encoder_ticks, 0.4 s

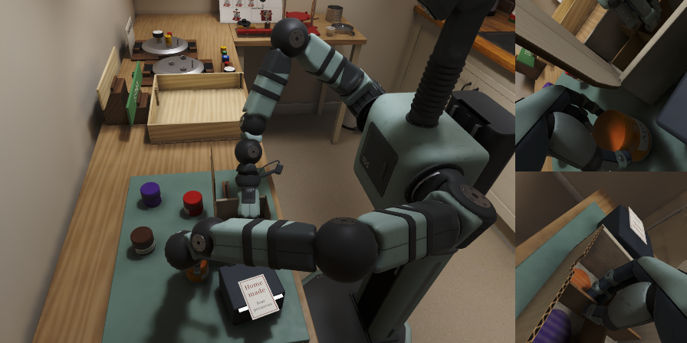R joints 131 5 20 112 -19 -9 -69, 424 0 908, -1 2 -100, 13 99 2, 5, tips 12 29 105, 20 46 105, 5 49 105, -8 36 48. L joints 108 23 51 70 26 -46 -109, 570 97 921, 0 0 -100, -1 100 0, 34, tips 13 -8 105, 13 -72 106, 5 -36 62, -9 -34 56. Torso joints 718. Base. Camera 534 580 1619, -15 -74 -66, -99 16 5
3539,2102,2280,3327,1837,1942,1263,5,12,29,105,20,46,105,5,49,105,-8,36,48,3276,2314,2630,2839,2346,1521,805,34,13,-8,105,13,-72,106,5,-36,62,-9,-34,56,718,0,0,2048

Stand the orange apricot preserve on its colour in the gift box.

3552,2105,2282,3330,1838,1933,1269,23,13,21,105,20,57,105,5,57,105,-8,34,55,3276,2314,2630,2839,2345,1521,805,16,14,-26,103,14,-54,104,5,-37,58,-9,-34,52,718,0,0,2048
